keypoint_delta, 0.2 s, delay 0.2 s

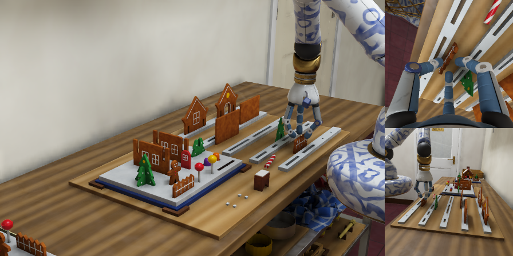R 317 551 1490, -1 100 -1, -81 0 59, 28, tips 0 -21 147, 20 11 146, -19 11 146. Camera 1397, 0 34 94, 100 -1 0

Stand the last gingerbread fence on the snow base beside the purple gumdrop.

R500520500491501506510501493t500505500i492496500m505498500
